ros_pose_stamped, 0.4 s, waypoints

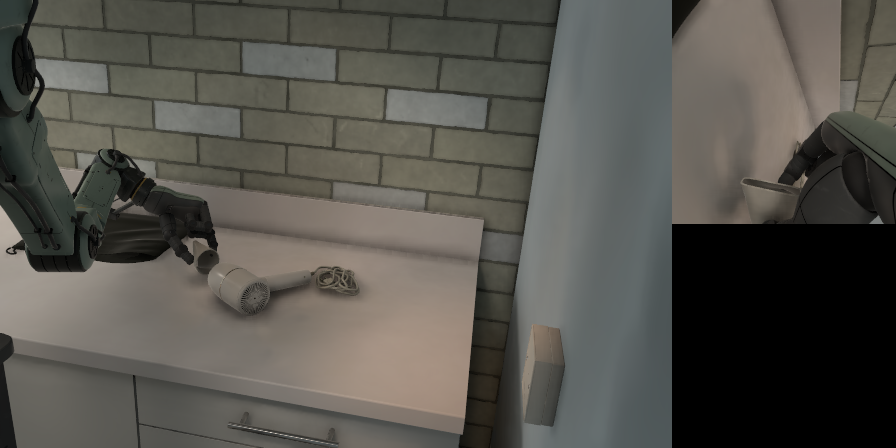R 652 -18 61, -42 -61 -67, 82 -57 0, 23, tips 20 27 149, 20 83 150, 8 54 76, -13 52 68. Camera -589 -576 671, 91 19 -37, 23 -97 4
pose: {position: {x: 0.6515, y: -0.0180, z: 0.0607}, orientation: {x: 0.811, y: 0.422, z: -0.359, w: 0.188}}
gripper: {position: 0.0225}
thumb: {thumb_x: 0.0197, thumb_y: 0.0266, thumb_z: 0.1486}
index: {index_x: 0.0203, index_y: 0.0826, index_z: 0.1501}
middle: {middle_x: 0.0083, middle_y: 0.0539, middle_z: 0.0757}
ring: {ring_x: -0.0135, ring_y: 0.0518, ring_z: 0.0678}

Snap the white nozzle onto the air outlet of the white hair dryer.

pose: {position: {x: 0.6374, y: -0.0329, z: 0.0503}, orientation: {x: 0.804, y: 0.423, z: -0.369, w: 0.195}}
gripper: {position: 0.0081}
thumb: {thumb_x: 0.0207, thumb_y: 0.0401, thumb_z: 0.1457}
index: {index_x: 0.0222, index_y: 0.0687, index_z: 0.1470}
middle: {middle_x: 0.0082, middle_y: 0.0539, middle_z: 0.0756}
ring: {ring_x: -0.0134, ring_y: 0.0518, ring_z: 0.0678}
